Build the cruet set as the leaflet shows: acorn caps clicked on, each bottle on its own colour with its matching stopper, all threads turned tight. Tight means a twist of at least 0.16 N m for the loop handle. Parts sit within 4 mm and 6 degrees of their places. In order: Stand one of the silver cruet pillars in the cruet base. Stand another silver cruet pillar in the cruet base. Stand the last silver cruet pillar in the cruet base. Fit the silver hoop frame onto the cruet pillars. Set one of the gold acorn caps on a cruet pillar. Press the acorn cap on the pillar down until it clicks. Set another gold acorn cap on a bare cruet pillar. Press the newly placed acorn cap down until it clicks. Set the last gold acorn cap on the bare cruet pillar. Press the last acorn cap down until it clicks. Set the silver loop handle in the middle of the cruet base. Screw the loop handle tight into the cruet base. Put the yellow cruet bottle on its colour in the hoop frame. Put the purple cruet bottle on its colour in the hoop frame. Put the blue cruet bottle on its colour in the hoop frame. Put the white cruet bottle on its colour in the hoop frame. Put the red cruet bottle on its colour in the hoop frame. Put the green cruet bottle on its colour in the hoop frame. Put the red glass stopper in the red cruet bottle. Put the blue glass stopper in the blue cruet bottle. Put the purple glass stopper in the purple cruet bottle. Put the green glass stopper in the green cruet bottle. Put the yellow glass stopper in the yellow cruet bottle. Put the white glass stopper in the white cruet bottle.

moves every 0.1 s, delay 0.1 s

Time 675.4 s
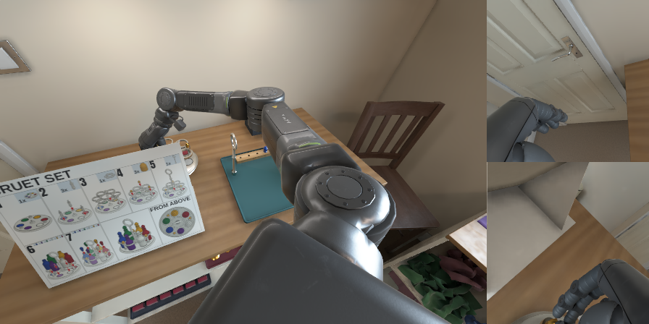C547 R426623367500600500417500445000t515541625i524552626m506552625r490540566l479539560e516564357 L356535269500600500581500442096t515512623i521394624m504394625r487393622l472396602e386541199 E446546

R500503499t504530485i496485493m499485492r500500497l500500497
R501505499t505535480i495483492m498482490
R501507499t504526487i497486494m499487493r500500497l501500497
R502509499t502516492i499491496m500493496r500500497l501501497
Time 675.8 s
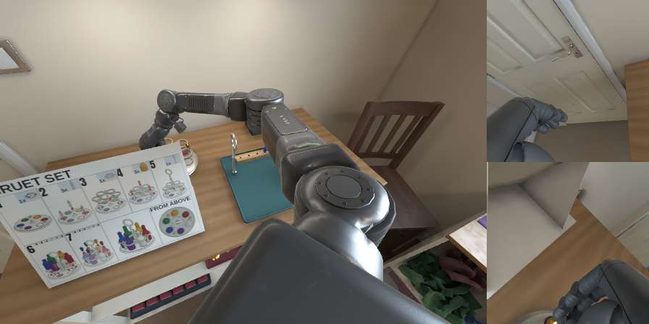C547 R426625367500600500417500445000t515547622i524551625m505548624r490540563l479539557e516565357 L356535269500600500581500442096t515512623i521394624m504394625r487393622l472396602e385541199 E446546

R502511500t501508497i498495498m500497498r500500497
R502513501t501503499i500495498m500499499r500500497l500500498
R502515500t500502500i499496499m500499500r499501499l500500499
R503516500r499501501l500500501
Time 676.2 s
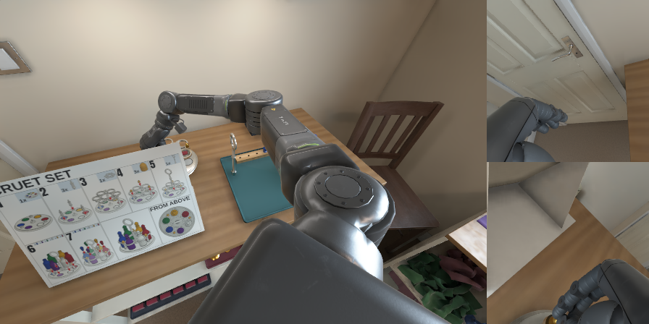C547 R425625368499600500417499445000t516546622i524552626m506549624r490540560l479540554e515565357 L356535269500600500581500442096t515512623i521394624m504394625r487393622l472396602e385541200 E446546

Rr500501502l500500502e499502499
Rr500500502
Rm500498499l500499502
R503516499r500500501
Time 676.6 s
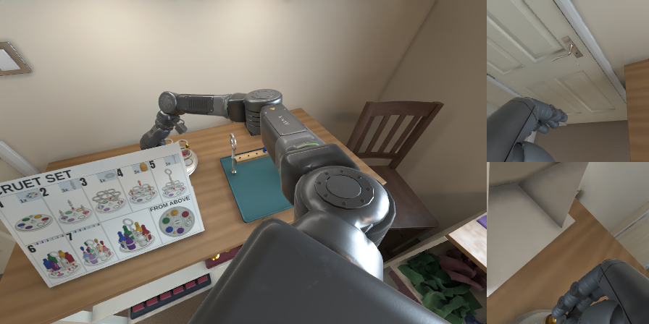C547 R425626369498600500416498445000t516547623i525552626m506549625r490541562l479540556e514565358 L356535269500600500581500442096t515512623i521394624m504394625r487393622l472396602e385541200 E446546

hold
R504516500
R505517500
R506518500
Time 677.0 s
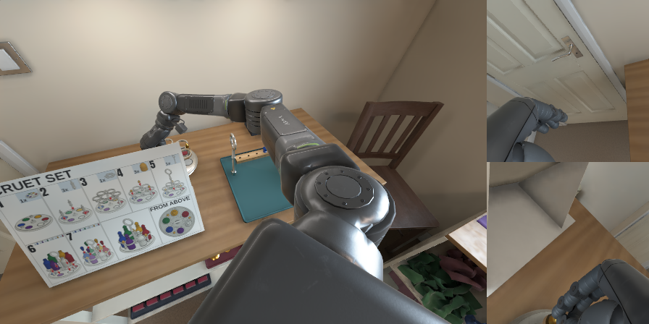C547 R425626369498600500416498445000t516547623i525553626m506549625r490541563l478539557e515565358 L356535269500600500581500442096t515512623i521394624m504394625r487393622l472396602e385541200 E446546

R505519500
R504520499
hold
hold
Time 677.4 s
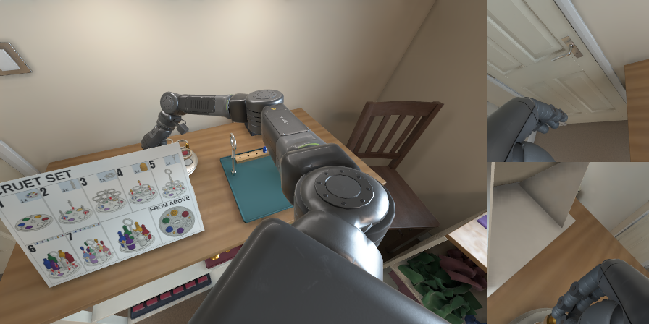C547 R426626369498600500416498445000t516547623i525553626m506549624r490541563l478539557e515565358 L356535269500600500581500442096t515512623i521394624m504394625r487393622l472396602e385541200 E446546

R503521500
hold
R503520499
hold
R502516499
R502510499
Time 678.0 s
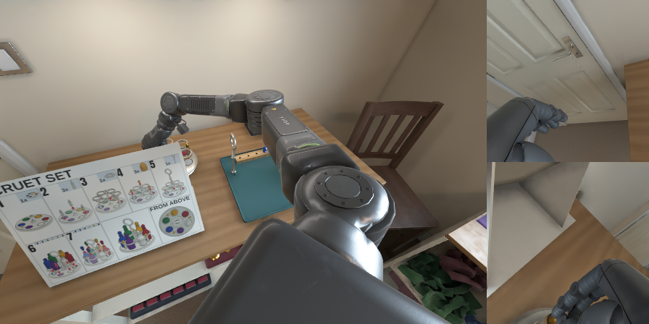C547 R426626369498600500416498445000t516547623i525553626m506549624r490541563l478539557e515565358 L356535269500600500581500442096t515512623i521394624m504394625r487393622l472396602e385541200 E446546

R501503499
R500496499
R500488499
R501482499
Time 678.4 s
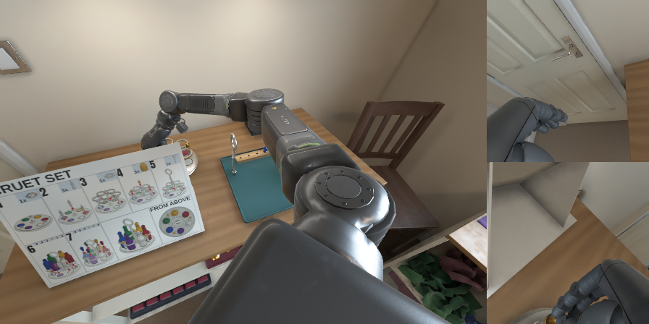C547 R427625368500600500417500445000t517546623i524551626m506549625r490541563l478539557e516564357 L356535269500600500581499442096t515512623i521394624m504394625r487393622l472396602e386541199 E446546

R502485498t499504498i499496498
Rt500506498i498495498m500497498
Rt500507497i498494498m500496498
Rt500508497l501500499
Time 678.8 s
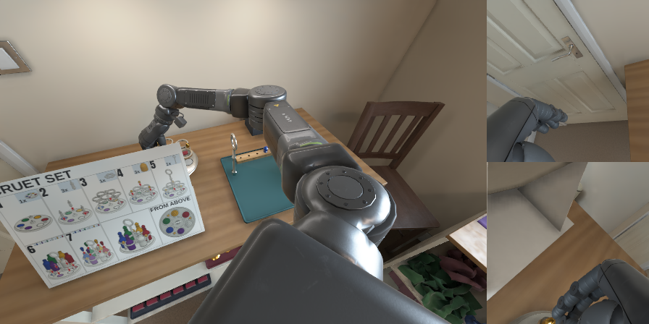C547 R427620368500600500417500445000t516546623i524552626m506549624r490541563l478539557e517562357 L356535269500600500581500442096t515512623i521394624m504394625r487393622l472396602e385541199 E446546

Rm500496498
R500499499t500501499i500502500m500499499
Rt499482504i502519503m500512503r500497513l501498504
Rt498463504i500537502m501531505r498509542l501499525
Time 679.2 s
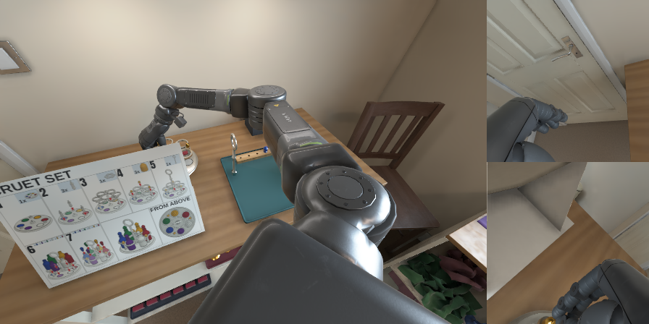C547 R427620368500600500417500445000t517545623i524554626m506549625r490540563l479539556e517562357 L356535269500600500581500442096t515512623i521394624m504394625r487393622l472396602e386541199 E446546

Rt497453502i498541500m501546503r495543557l498520548
Rt500464498i498532496m498541498r496562543l492556543
Rt501475496i496519496m497524497r499550516l491565518
Rm497512497r502524500l496540499
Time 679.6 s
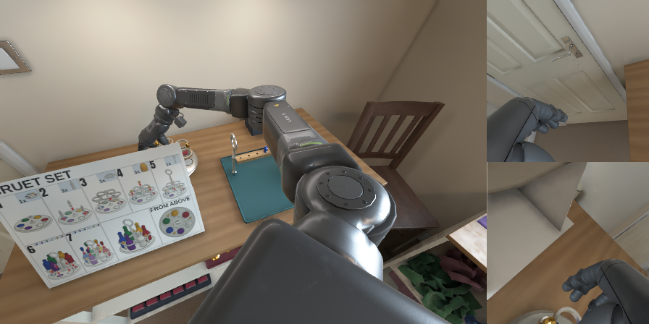C547 R427620368500600500417500445086t515498626i524600626m506598627r486588624l474574610e517563357 L356535269500600500581500442096t515512623i521394624m504394625r487393622l472396602e386541199 E446546

Rt500493498m499506499r501513498l499517494
R501497499t500504501i500497501m500500499r500501499l501489504
R504487499t500511501i500492500m500492499r500492499l501492504
R509475500t500512501i500489501m500489500r500489499l500491504
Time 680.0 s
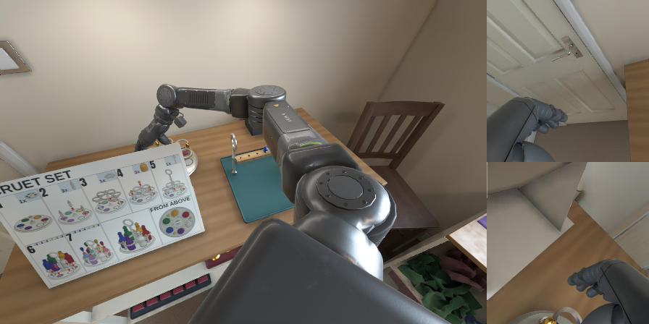C547 R427620368500600500417500445096t515492624i521602625m504604626r487602622l472593608e518562357 L356535269500600500581500442096t515512623i521394624m504394625r487393622l472396602e386541199 E446546

R519469500500501500500t500511500i500490500m500488500r500489500l500494500e521484504
R529470500500503500500t500510499i500490499m500488500r500488500l500489500
R537475501500504500500t500511500i500491500m500488500r500488500l500489500
R541479501500504500500t500511500i500490500m500488500r500488500l500491500
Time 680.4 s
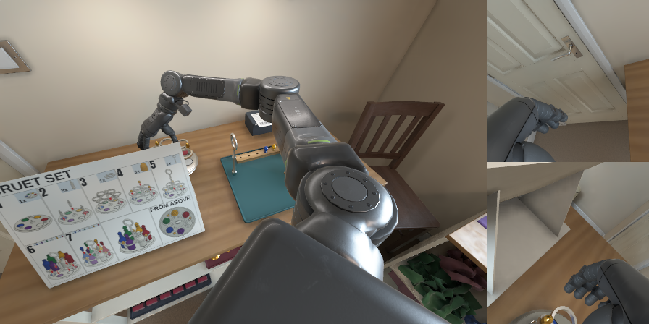C547 R434609368500600500416500446070t515505625i521589626m504590625r487588622l473583609e526557359 L356535269500600500581500442096t515512623i521394624m504394625r487393622l472396602e386541199 E446546

R542483501500504500500t500511500i500488500m500488500r500488500l500495500
R542484502500505500500t500510500i500489500m500489500r500495500l500497500
R542484502499505499500t500503500i500495500m500495500r500496500
R542484501499505499500t500503500i500496500m500497500r500498500
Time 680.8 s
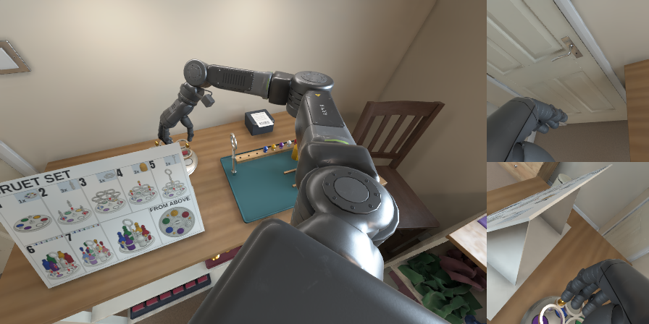C547 R454601370499600501412500453039t515519624i521574626m504573625r487574622l473574609e548553357 L356535269500600500581500442096t515512623i521394624m504394625r487393622l472396602e385541199 E446546

R542484501500505500500
R542484501500505500500t500512498i500492499m500496499
R543484501500505500500t500502500i500499500m500499500
R543484501500504500500i500501500
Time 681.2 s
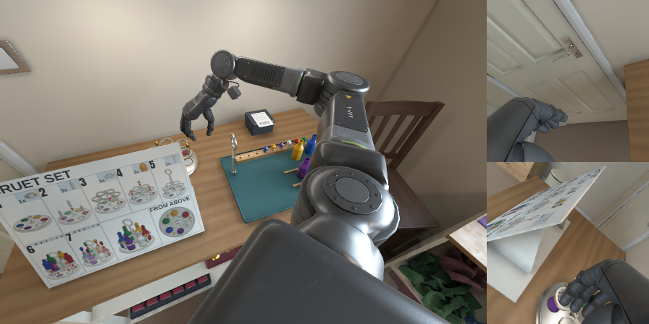C547 R472594371500600500409500460028t515526624i521568625m504570625r487572622l473574609e565552352 L356535269500600500581500442096t515512623i521394624m504394625r487393622l472396602e385541199 E446546

R542485500500503499500
R540487500499503499500
R533492501i500501500
R525497501500501500500
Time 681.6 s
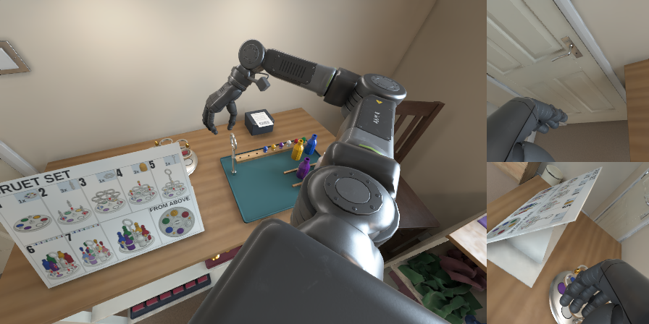C547 R489589372500600500407499464033t515523624i521571625m504571625r487572622l473574609e577551345 L356535269500600500581500442096t515512623i521394624m504394625r487393622l472396602e385541199 E446546

R514500500
R505499499
hold
hold
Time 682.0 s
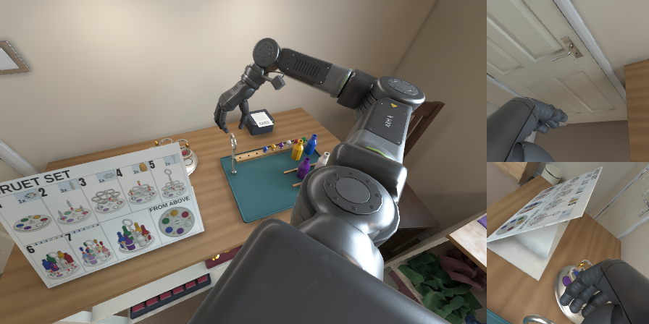C547 R494589372500600500406500465033t515523624i521571625m504571625r487572622l473574609e580551343 L356535269500600500581500442096t515512623i521394624m504394625r487393622l472396602e385541199 E446546

hold
hold
R500514498
R499530498500501499500
R500538498
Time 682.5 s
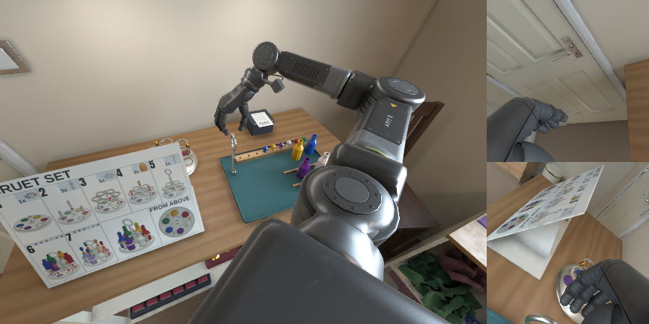C547 R494595372500600500406500465033t515523624i521571625m504571625r487572622l473574609e580551343 L356535269500600500581500442096t515512623i521394624m504394625r487393622l472396602e385541199 E446546

R500537498
R500534498
R499529498
R499518499
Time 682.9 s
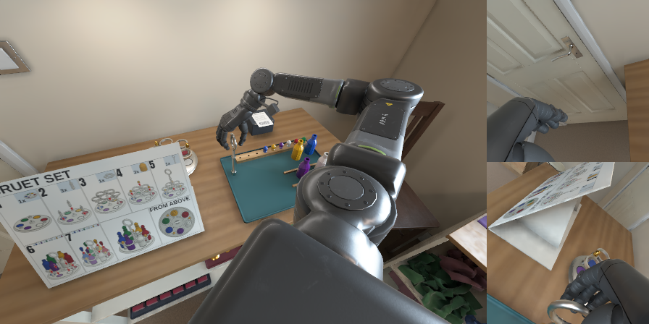C547 R494610372501600500406501466033t515523624i521571625m504571625r487572622l473574609e580551343 L356535269500600500581500442096t515512623i521394624m504394625r487393622l472396602e385541199 E446546

hold
hold
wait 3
R500498498
hold
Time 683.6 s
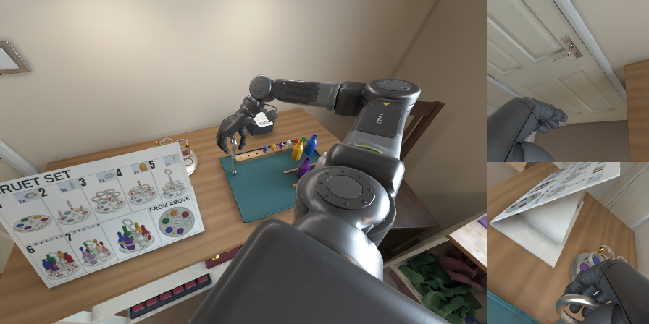C547 R494612371501600500406500466033t515523624i521571625m504571625r487572622l473574609e579551343 L356535269500600500581500442096t515512623i521394624m504394625r487393622l472396602e385541199 E446546

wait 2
Rt500505500i500495500m500495500r500495500l500496500
hold
Rt500505500i500494500m500495500r500495500l500496500
Rt500504500i500494500m500495500r500495500l500495500
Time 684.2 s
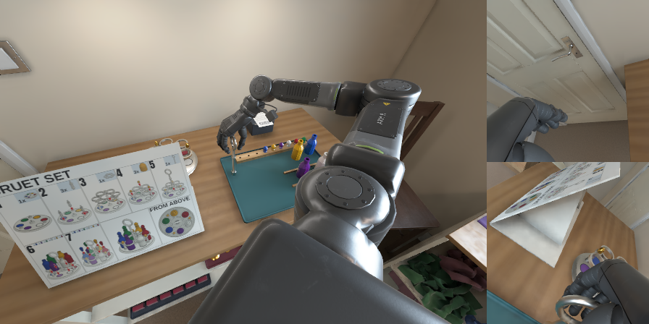C547 R494612371501600500406500466024t515527624i521566626m504566625r488567622l472570609e579551343 L356535269500600500581500442096t515512623i521394624m504394625r487393622l472396602e385541199 E446546

Rt500504500i500494500m500495500r500495500l500495500
Rt500504500i500494500m500495500r500495500l500495500
Rt500504500i500494500m500495500r500495500l500494500
Rt499504500i500494500m500495500r500495500l500494500
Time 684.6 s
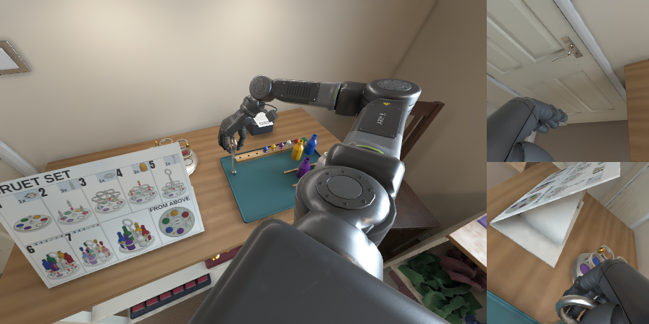C547 R494612371501600500406500466012t516532624i521559626m504560626r487561622l472563609e579551343 L356535269500600500581500442096t515512623i521394624m504394625r487393622l472396602e385541199 E446546

Rt499504500i500494500m500495500r500495500l500494500
Rt500505500i500494500m500495500r500495500l500494500
Rt500505500i500495500m500495500r500495500l500494500
Rt500502499i500497499m500499499r500493500l500494500
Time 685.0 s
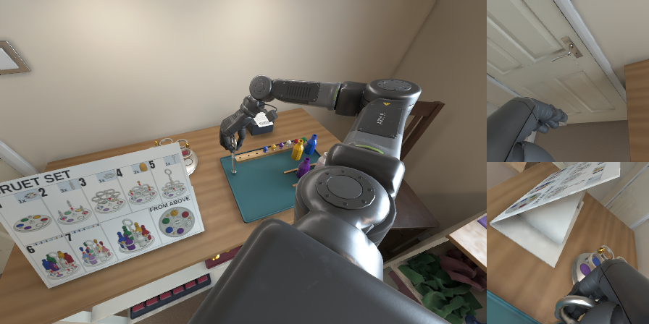C547 R494612371501600500406500466003t515536625i521553626m504555626r487555622l472556610e579551343 L356535269500600500581500442096t515512623i521394624m504394625r487393622l472396602e385541199 E446546

Rt501506498i500496498m500499499r500493500l501494500
Rt501511496i500495497m500498498
Rt502512496i500498499
Rt502510497i500500499
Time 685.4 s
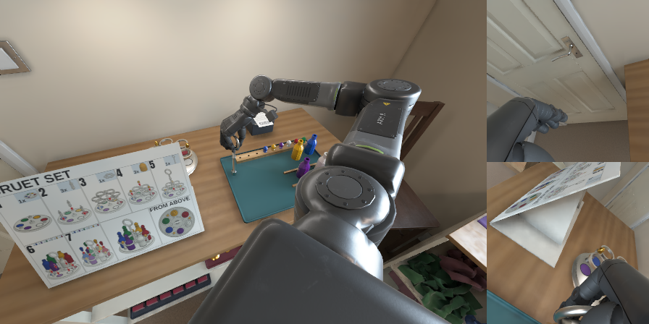C547 R494612371501600500406501466001t514536624i521549625m504554625r487548622l473550610e579551343 L356535269500600500581500442096t515512623i521394624m504394625r487393622l472396602e385541199 E446546

R500497499i500501499
R500495499
R500493499
R500490499
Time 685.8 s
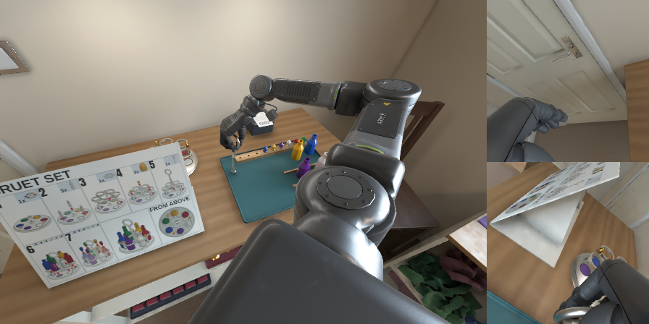C547 R494611372501600500406501466001t514536624i521549625m504554625r487548622l473550610e580551343 L356535269500600500581500442096t515512623i521394624m504394625r487393622l472396602e385541199 E446546

R500488498
R500486498
R500481499t502511496i500500499
R500474499t502512496i500500499
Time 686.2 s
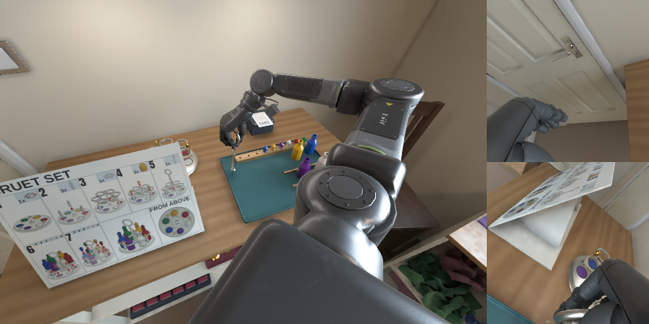C547 R494605371501600500406501466001t515536624i521549625m504555625r487548622l473550610e580551342 L356535269500600500581500442096t515512623i521394624m504394625r487393622l472396602e385541199 E446546

R493467500500502500500t502513496i500499499m500497499
R481465503500506500500
R471472505500511500500t502512496
R466484506500516499500
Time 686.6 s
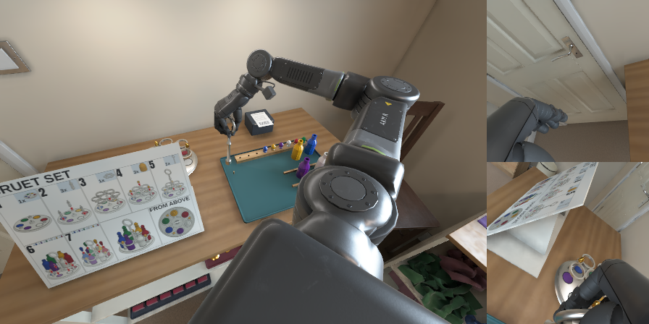C547 R487593373501600500403500474000t515537624i521549625m504555625r487548622l473550610e576551345 L356535269500600500581500442096t515512623i521394624m504394625r487393622l472396602e385541199 E446546

R465493506501518499500
R467497505501519499500
R470498504501519500500e483498510
R471498504501519500500e482497510
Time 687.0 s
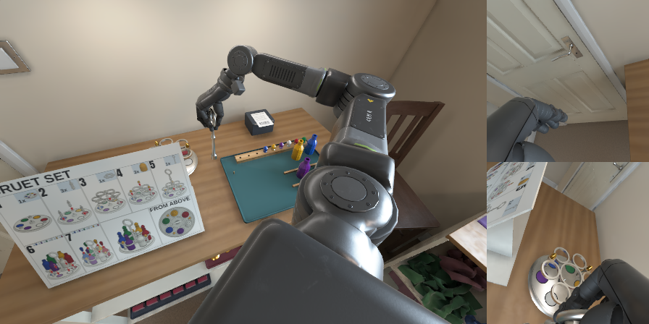C547 R473592376502600500400502501000t516537624i521548625m504555626r487548622l473550610e568552350 L356536269500600500581499442096t515512623i521394624m504394625r487393622l472396602e385541199 E446546

R472498504501519499500e480497511
R473499504501520499500t500510497i500500499m501496498r500498499
R473498505501520499500
R473498504501519499500
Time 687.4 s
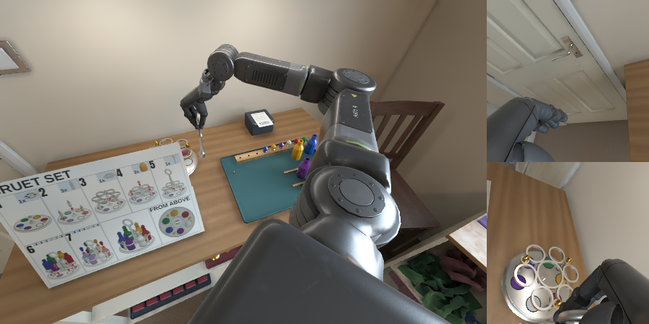C547 R461592378504600500404504529000t516537624i521548625m504555625r487547622l473550610e558551354 L356535269500600500581500442096t515512623i521394624m504394625r487393622l472396602e385541199 E446546

R472498504501519500500
R472497504501519500500
R472497504501519499500
R471498505501519499500
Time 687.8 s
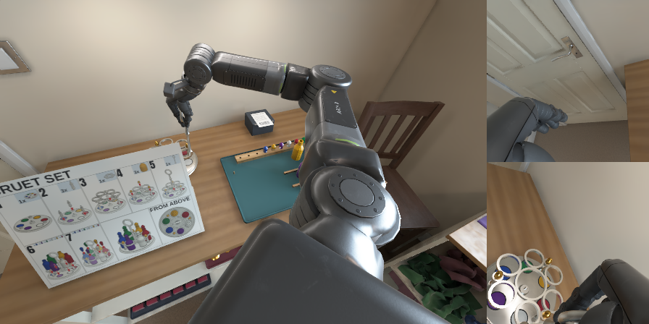C547 R449592381505600499416504554000t516537624i521548625m504555625r487547622l473550610e546550358 L356535269500600500581500442096t515512623i521394624m504394625r487393622l472396602e385541199 E446546

R468498505501519499500
R466498505501519499500e457493503
R464501506501517499500
R462506507501513500500
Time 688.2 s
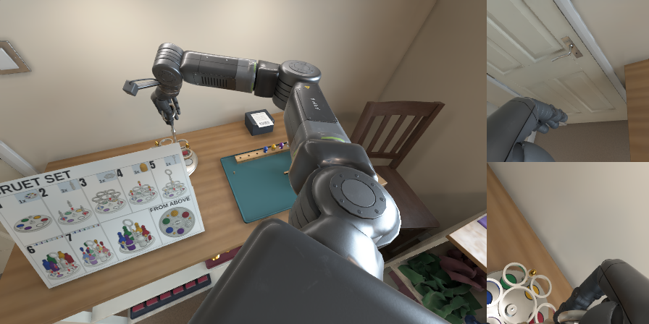C547 R435592384506600499433505574000t516537624i521548625m504555625r487547622l473550610e528548359 L356536269500600500581500442096t515512623i521394624m504394625r487393622l472396602e385541199 E446546

R469513505501508500500t499510497i500501500
R482518502
R494516500
hold
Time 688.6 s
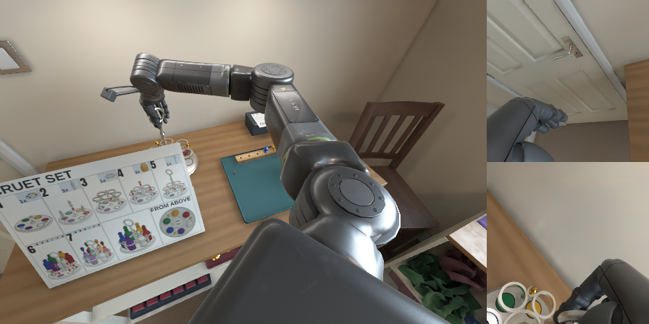C547 R426599385506600499439505579000t516537624i521548625m504555626r487547622l473550610e518551358 L356536269500600500581500442096t515512623i521394624m504394625r487393622l472396602e386541199 E446546

R501499499
hold
hold
R499502498500500498500
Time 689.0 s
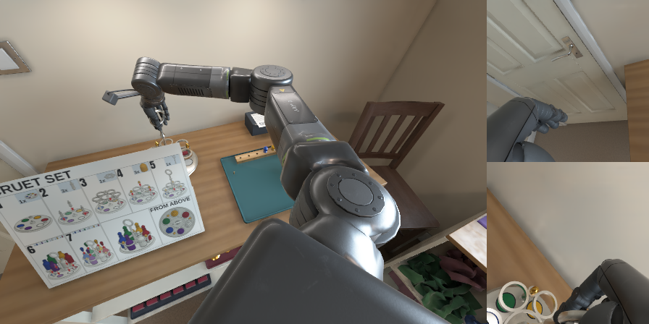C547 R426600385506600499439504579000t516537624i521548625m504555626r487547622l473550610e518551358 L356535269500600500581500442096t515512623i521394624m504394625r487393622l472396602e385541199 E446546

R499505498500500496500
R500507498500500496500
R500505498500500497500t498510496m500495497r501499499
R500502498500500498500
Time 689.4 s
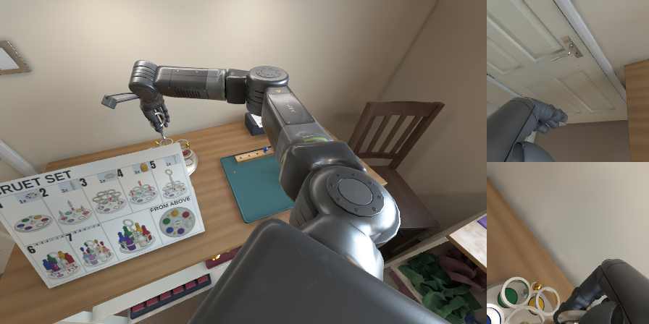C547 R426603385511599499439508579000t516537624i521548625m504555625r487547621l473550610e515552358 L356536269500600500581500442096t515512623i521394624m504394625r487393622l472396602e386541199 E446546

hold
R501498499
hold
hold
hold
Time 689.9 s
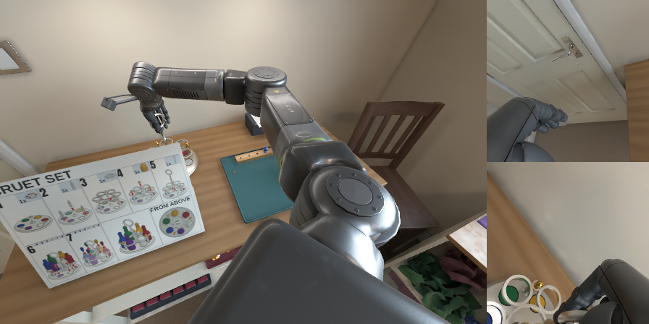C547 R426603385512599499439508579000t515537624i521548625m504555625r488547621l473550610e515552357 L356536269500600500581500442096t515512623i521394624m504394625r487393622l472396602e386541199 E446546

hold
R500499499
R501500499
R501501500
R501502500
R500504499
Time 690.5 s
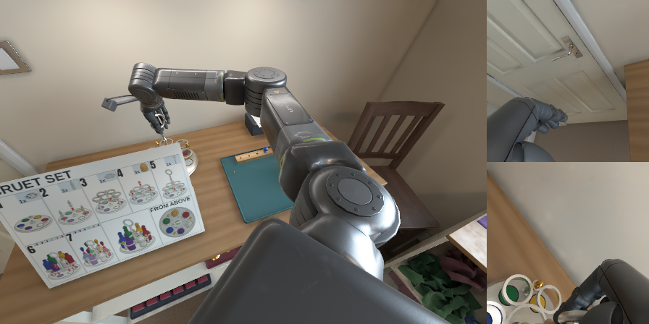C547 R426604385512599499439508579000t515537624i521548625m504555625r488547621l473550610e515553358 L356536269500600500581500442096t515512623i521394624m504394625r487393622l472396602e386541199 E446546

R500504498
R501504498
R501503498
hold
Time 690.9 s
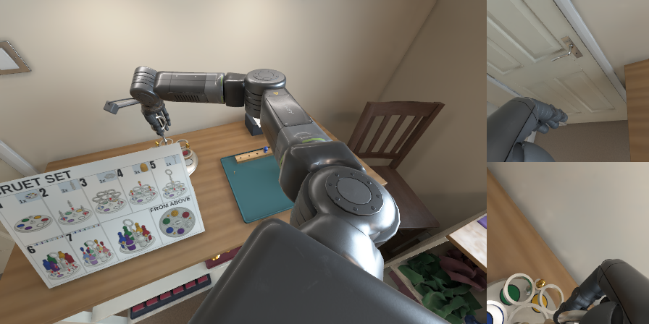C547 R426607385512599499439508579000t515537624i521548625m504555625r488547621l473550610e515554357 L356536269500600500581500442096t515512623i521394624m504394625r487393622l472396602e386541199 E446546

R500498499
hold
hold
R500498499500499500500t499505499m500497499
R500498499500498500500t500501500i500501500m500499500r500499500
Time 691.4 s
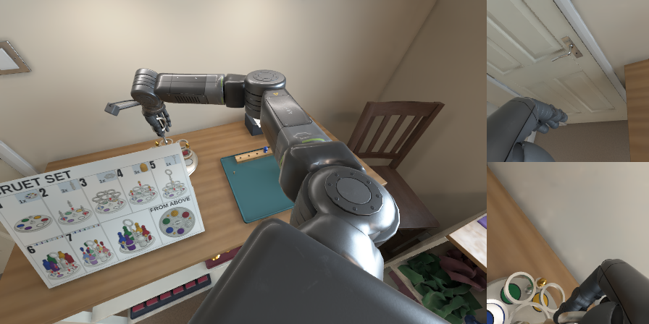C547 R426607385512599499439508579000t515537624i521548625m504555625r488547621l473550610e515554358 L356536269500600500581500442096t515512623i521394624m504394625r487393622l472396602e385541199 E446546

R500498499500498500500t500499500m500501500r500501500l500501500
R500497499t500499500i500502501m500502500r500502500l500502500
Rt500499499i500504501m500503499r500503500l500503500
R501494498501500501500t500498500i500505502m500503500r500504500l500504500
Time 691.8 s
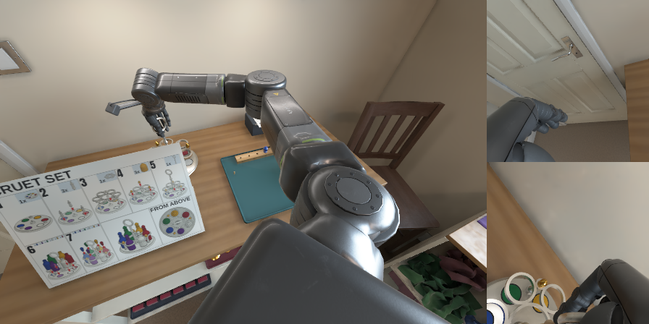C547 R426607385512599499437509577003t515534624i521548625m504557625r488549621l473551610e515554357 L356536269500600500581500442096t515512623i521394624m504394625r487393622l472396602e386541199 E446546

R504489499501501507500t500492499i500516502m500508500r499512500l500512500
R507483501501503512500t500485500i500523500m500513501r500522500l500520500e523496504
R507479501501503509500t500482500i500523499m500517500r500529499l500519500
R502479499t500482500i500520499m500518500r501524499l500519500
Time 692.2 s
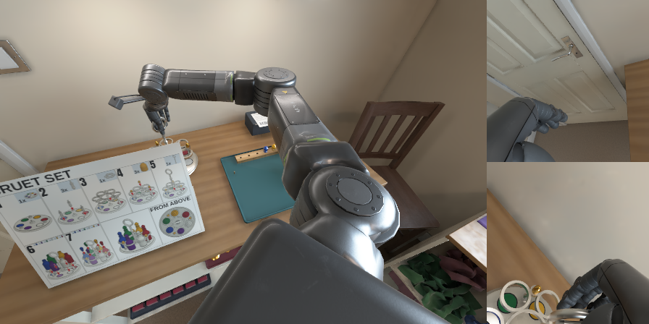C547 R428600386500600500439500579034t515520624i521569626m504570625r487572622l473570610e522551359 L356535269500600500581500442096t515512623i521394624m504394625r487393622l472396602e386541199 E446546

R492485499500500501500t500483500i500518500m500518500r501517499l500519499
R484493500t500489500m500511500r500507500
R483498502t500496500
R485499502t500501500l500502500
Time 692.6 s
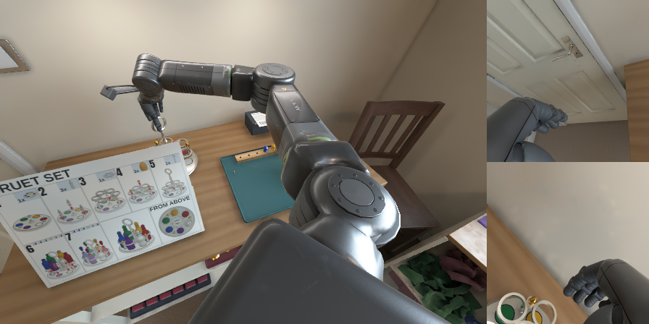C547 R422596386500600500439500579067t515505624i521587626m504587625r488588621l473589609e517550358 L356535269500600500581500442096t515512623i521394624m504394625r487393622l472396602e386541199 E446546

R488499503
R489498504
R489499508
R488500512500499500500
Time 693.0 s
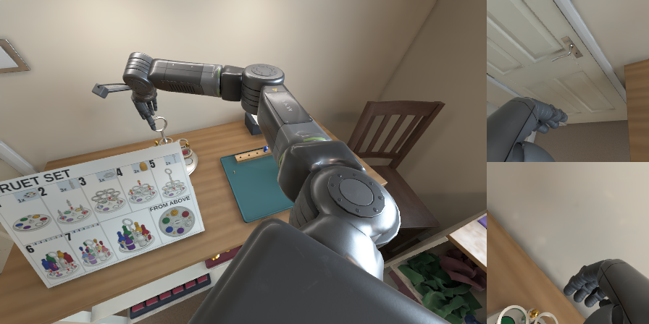C547 R417597389500600500439500579068t514504624i521587626m504587625r487588621l472590609e511551357 L356535269500600500581500442096t515512623i521394624m504394625r487393622l472396602e386541199 E446546

R492499516t501503501
R497499518
R504499518t501504501
R509499516501499500500t500505500
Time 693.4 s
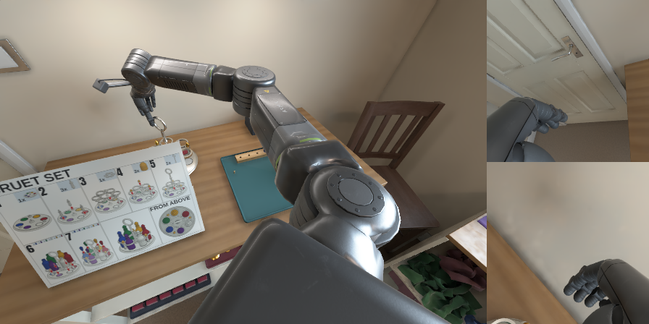C547 R415597395500600499438501579068t516504625i521587626m504587625r487588621l472590609e508551356 L356535269500600500581500442096t515512623i521394624m504394625r487393622l472396602e386541199 E446546

R515499513e511497502
R519499508t498503500
R521499502500499500500t497501500
R521500496t497499500
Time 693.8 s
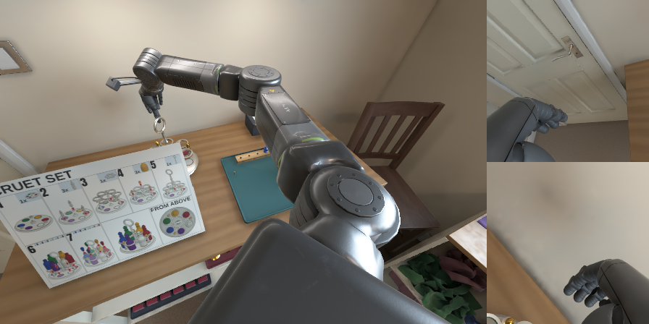C547 R422597400500600500438500578062t517511625i521587626m504587625r487588621l472590609e513551357 L356536269500600500581500442096t515512623i521394624m504394625r487393622l472396602e386541199 E446546

R518499490t497497499
R514498484500499500500t498496499
R508498480t499495499
R502498479500499500500t500495500
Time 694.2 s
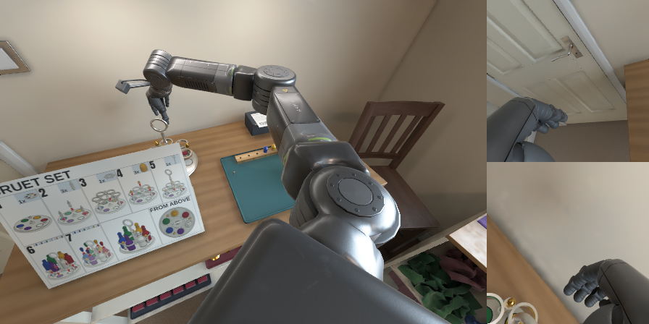C547 R427597396500600500437500577063t514509624i521587626m504587625r487588621l472590609e519551358 L356535269500600500581500442096t515512623i521394624m504394625r487393622l472396602e385541199 E446546

R495498479
R491499481500499500500t501496500
R486499485t502497500
R483498490t503498500
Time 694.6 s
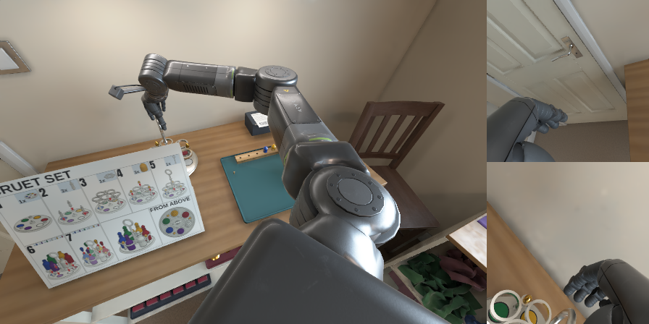C547 R424598388500600500436500577067t512505624i521587626m504587625r487588621l472590609e519552358 L356535269500600500581500442096t515512623i521394624m504394625r487393622l472396602e385541199 E446546

R481498496500499500500
R481498501t504501501
R483498507t504502501
R487498512t504504501
